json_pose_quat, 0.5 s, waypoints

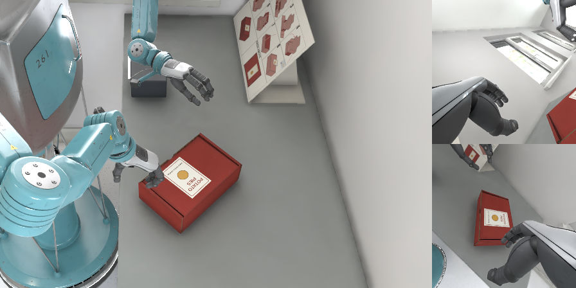R 351 -137 949, -24 -9 -97, 91 34 -25, 61, tips 15 9 124, 22 85 125, 4 85 125. L 450 155 961, 78 -31 -55, -48 27 -83, 41, tips 15 -18 125, 21 -74 125, 4 -75 125. Base. Camera 567 -756 1956, -4 61 -79, 97 20 11
{"right": {"position": [0.351, -0.137, 0.949], "rotation": [0.073, -0.567, -0.814, 0.104], "gripper": 0.061, "thumb": [0.015, 0.009, 0.124], "index": [0.022, 0.085, 0.125], "middle": [0.004, 0.085, 0.125]}, "left": {"position": [0.450, 0.155, 0.961], "rotation": [0.281, -0.466, 0.747, -0.383], "gripper": 0.041, "thumb": [0.015, -0.018, 0.125], "index": [0.021, -0.074, 0.125], "middle": [0.004, -0.075, 0.125]}, "base": [0.000, 0.000, 0.000]}

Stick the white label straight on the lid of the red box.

{"right": {"position": [0.347, -0.144, 0.952], "rotation": [0.074, -0.566, -0.814, 0.107], "index": [0.021, 0.085, 0.125], "middle": [0.004, 0.084, 0.125]}, "left": {"position": [0.450, 0.155, 0.960], "gripper": 0.042, "thumb": [0.015, -0.018, 0.124], "index": [0.020, -0.074, 0.125]}}
